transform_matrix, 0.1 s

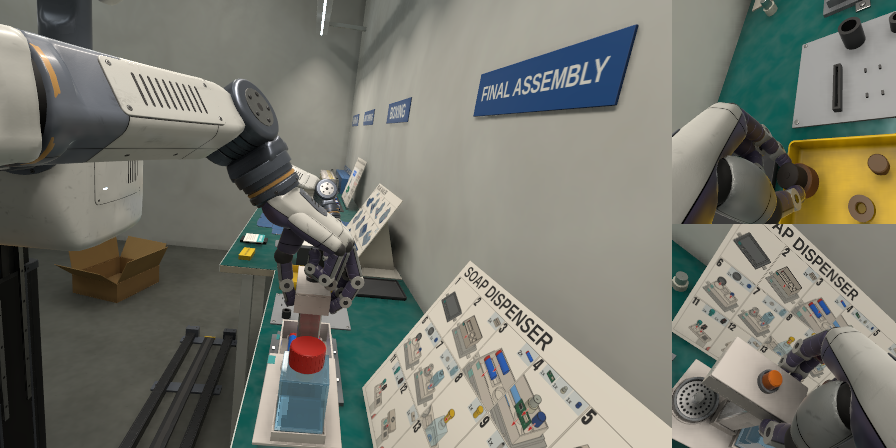R 463 -231 249, 0 0 -100, 100 1 0, 36, tips 16 21 124, 23 72 125, 6 72 125, -10 43 56, -22 42 51. L 537 409 69, -3 -1 -100, -51 86 1, 9, tips 15 -30 124, 15 -64 125, 6 -45 63, -10 -42 56, -22 -41 51. Base. Camera 441 -680 447, 9 97 -22, 99 -6 12
right matrix: -0.008 1.000 -0.002 0.463 1.000 0.008 0.004 -0.231 0.004 -0.002 -1.000 0.249; gripper: 0.036; thumb: 0.016 0.021 0.124; index: 0.023 0.072 0.125; middle: 0.006 0.072 0.125; ring: -0.010 0.043 0.056; little: -0.022 0.042 0.051
left matrix: -0.862 -0.506 -0.027 0.537 -0.506 0.863 -0.005 0.409 0.025 0.009 -1.000 0.069; gripper: 0.009; thumb: 0.015 -0.030 0.124; index: 0.015 -0.064 0.125; middle: 0.006 -0.045 0.063; ring: -0.010 -0.042 0.056; little: -0.022 -0.041 0.051
base: 0.000 0.000 0.000

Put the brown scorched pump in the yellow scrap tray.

right matrix: -0.008 1.000 -0.002 0.463 1.000 0.008 0.003 -0.231 0.003 -0.002 -1.000 0.250; gripper: 0.021; thumb: 0.018 0.051 0.114; index: 0.022 0.057 0.121; middle: 0.006 0.058 0.120; little: -0.021 0.042 0.051
left matrix: -0.862 -0.506 -0.026 0.536 -0.506 0.862 -0.005 0.409 0.025 0.009 -1.000 0.050; gripper: 0.000; thumb: 0.017 -0.047 0.119; index: 0.018 -0.048 0.120; little: -0.021 -0.040 0.051
